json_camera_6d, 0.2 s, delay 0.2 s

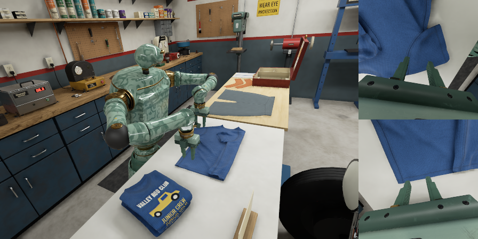R 45 177 882, 9 89 45, 88 14 -46, 37. L 135 31 1167, 8 89 45, -88 -15 45, 43. Base. Camera 631, -8 -89 -45
{"right": {"position": [0.045, 0.177, 0.882], "rotation": [0.473, -0.438, 0.764, 0.876, 0.143, -0.460], "gripper": 0.037}, "left": {"position": [0.135, 0.031, 1.167], "rotation": [-0.473, 0.431, -0.769, -0.878, -0.154, 0.453], "gripper": 0.043}, "base": [0.000, 0.000, 0.000]}

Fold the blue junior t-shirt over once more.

{"right": {"position": [0.015, 0.179, 0.903], "rotation": [0.473, -0.438, 0.764, 0.877, 0.146, -0.459], "gripper": 0.037}, "left": {"position": [0.098, 0.030, 1.184], "rotation": [-0.473, 0.432, -0.768, -0.877, -0.150, 0.456], "gripper": 0.043}, "base": [0.000, 0.000, 0.000]}
